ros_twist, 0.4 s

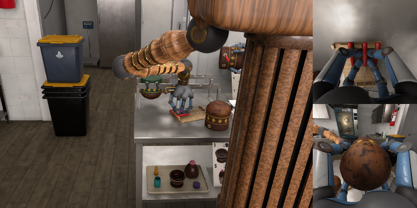R 744 -106 333, 21 98 0, 70 -15 -70, 125, tips 0 -71 179, 73 2 179, 0 73 179, -71 2 179. L 662 200 29, 7 2 -100, 44 90 4, 25, tips 0 23 178, 22 0 177, 0 -22 178, -23 0 177. Base. Camera -732 461 697, 91 -8 -41, -7 -100 3

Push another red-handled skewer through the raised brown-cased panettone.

right_twist: {linear: {x: 0.000, y: 0.000, z: 0.000}, angular: {x: 0.00, y: 0.00, z: 0.00}}
right_gripper: {position: 0.109}
right_thumb: {thumb_x: 0.000, thumb_y: 0.000, thumb_z: 0.000}
right_index: {index_x: 0.000, index_y: 0.000, index_z: 0.000}
right_middle: {middle_x: 0.000, middle_y: 0.000, middle_z: 0.000}
right_ring: {ring_x: 0.000, ring_y: 0.000, ring_z: 0.000}
left_twist: {linear: {x: 0.000, y: 0.000, z: 0.000}, angular: {x: 0.00, y: 0.00, z: 0.00}}
left_gripper: {position: 0.026}
left_thumb: {thumb_x: 0.000, thumb_y: 0.002, thumb_z: 0.000}
left_index: {index_x: 0.000, index_y: 0.000, index_z: 0.000}
left_middle: {middle_x: 0.000, middle_y: -0.003, middle_z: 0.000}
left_ring: {ring_x: -0.003, ring_y: 0.000, ring_z: 0.000}
cmd_vel: {linear: {x: 0.000, y: 0.000}, angular: {z: 0.000}}
